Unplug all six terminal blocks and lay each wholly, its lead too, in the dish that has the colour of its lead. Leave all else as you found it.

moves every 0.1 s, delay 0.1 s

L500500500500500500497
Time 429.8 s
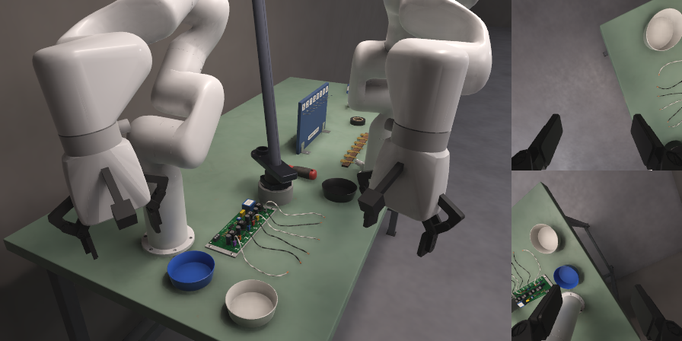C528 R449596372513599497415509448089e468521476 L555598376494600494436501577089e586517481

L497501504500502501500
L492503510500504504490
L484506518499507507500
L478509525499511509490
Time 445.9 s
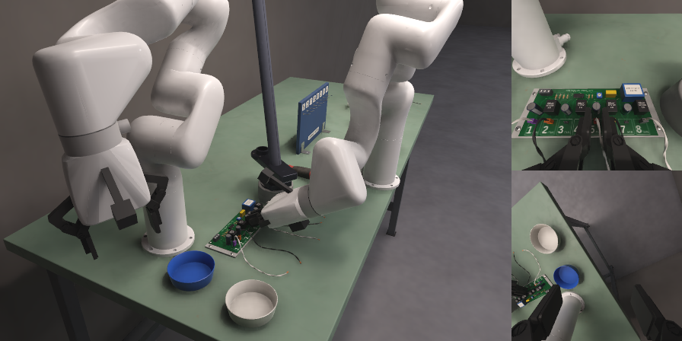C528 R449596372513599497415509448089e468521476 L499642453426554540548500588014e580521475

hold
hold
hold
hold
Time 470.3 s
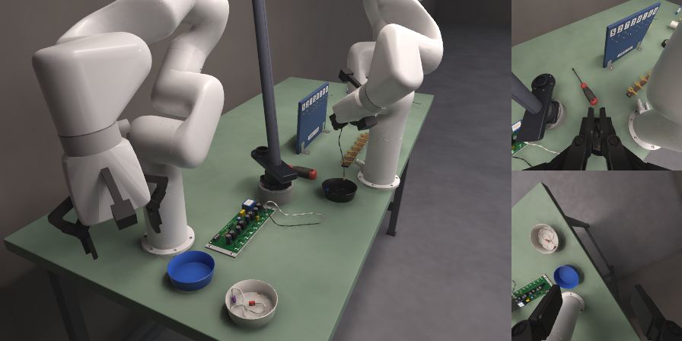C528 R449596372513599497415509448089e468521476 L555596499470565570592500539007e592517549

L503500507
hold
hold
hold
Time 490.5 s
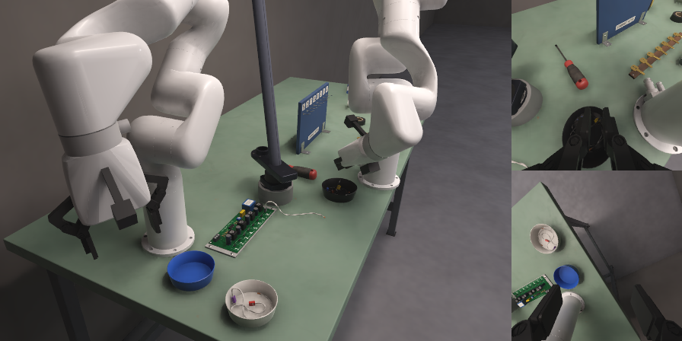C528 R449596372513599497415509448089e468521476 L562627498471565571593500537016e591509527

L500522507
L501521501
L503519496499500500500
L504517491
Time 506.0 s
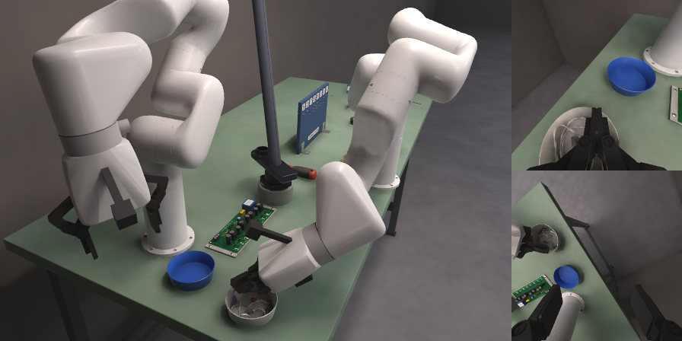C528 R449596372513599497415509448089e468521476 L492639392416555499499500600000e583536458

L510508500
L506504500
L502500501
L502491500
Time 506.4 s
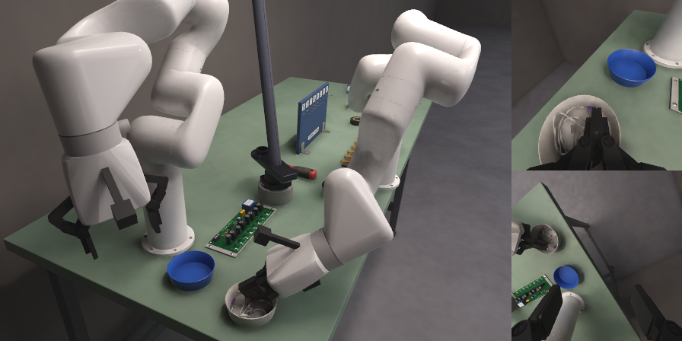C528 R449596372513599497415509448089e468521476 L495641392416555499499500600000e585537457

L501481498
L501472497
L502469498
L502471498
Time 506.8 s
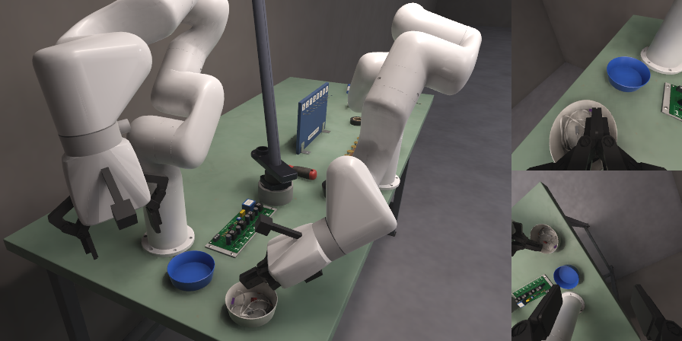C528 R449596372513599497415509448089e468521476 L496633392416555499499500600000e586534460

L501480499
L500490500
hold
hold
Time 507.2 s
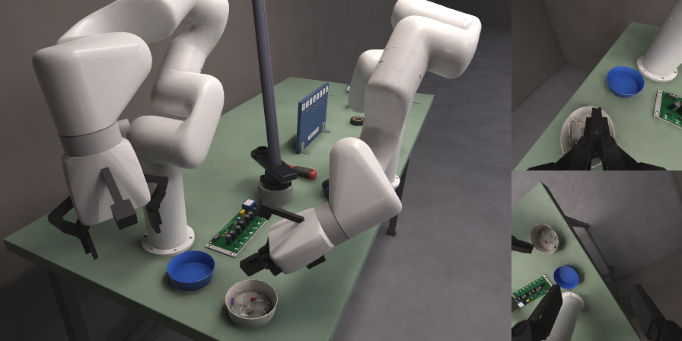C528 R449596372513599497415509448089e468521476 L496626391416555499499500600000e586529464

hold
hold
hold
hold
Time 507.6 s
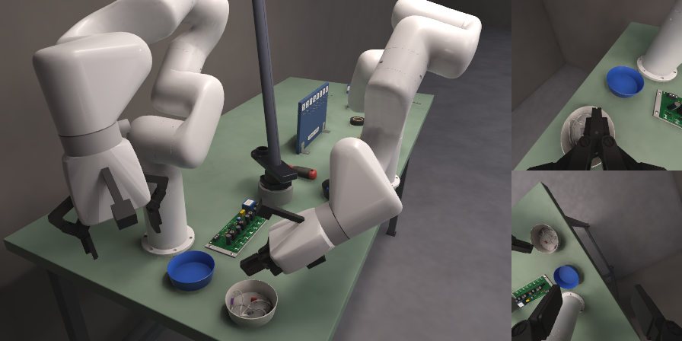C528 R449596372513599497415509448089e468521476 L496626391416555499499500600000e586529464

hold
L505496503
L511491506500500500532
L519484510
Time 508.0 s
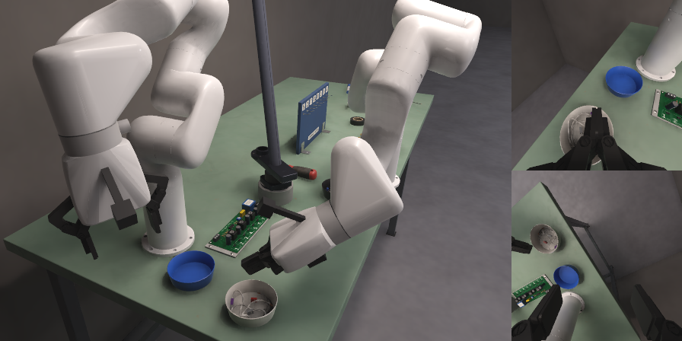C528 R449596372513599497415509448089e468521476 L498625392416555499499500600000e587529464

L524481514500500500540
L526479514500500500540
L525479514501500500540
L520484512501500500540
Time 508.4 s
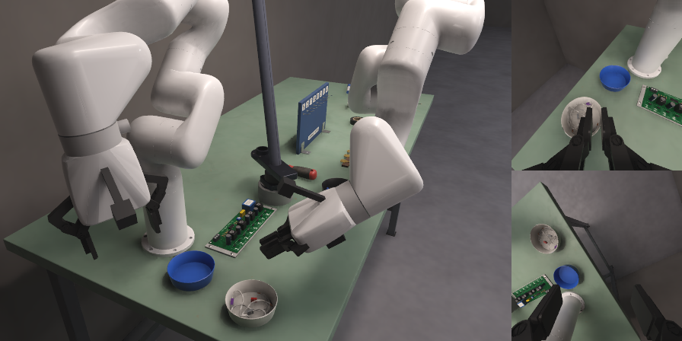C528 R449596372513599497415509448089e468521476 L507618397416555498498501600016e590522473

L514489507500500500539
L507495504
hold
hold
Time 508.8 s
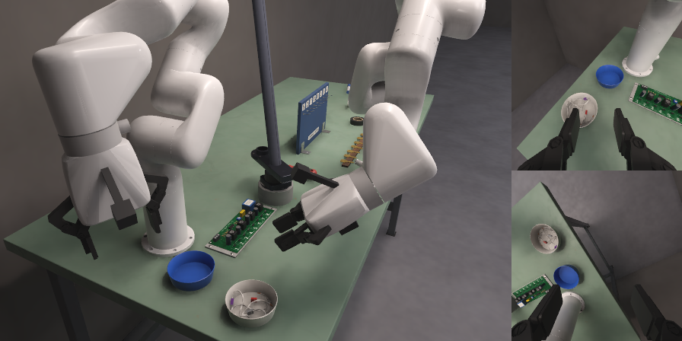C528 R449596372513599497415509448089e468521476 L512614400416555498498501600052e592517479

hold
hold
hold
hold
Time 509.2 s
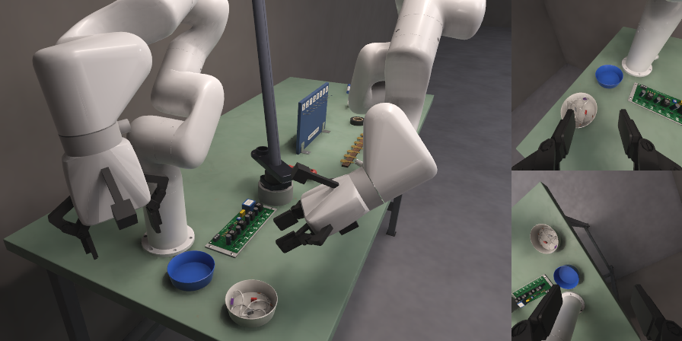C528 R449596372513599497415509448089e468521476 L512614400416555498498500600059e592517479

hold
hold
hold
hold
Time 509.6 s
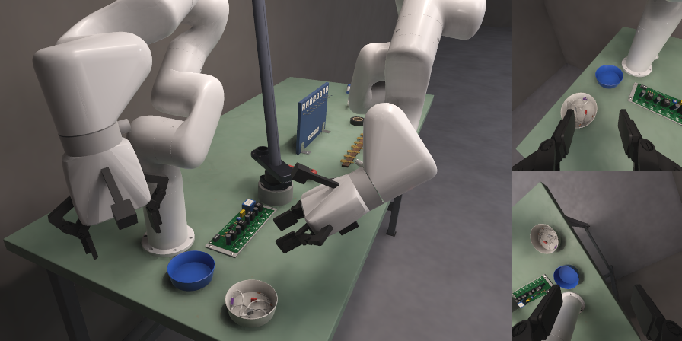C528 R449596372513599497415509448089e468521476 L512614400416555498498500600059e592517479

done
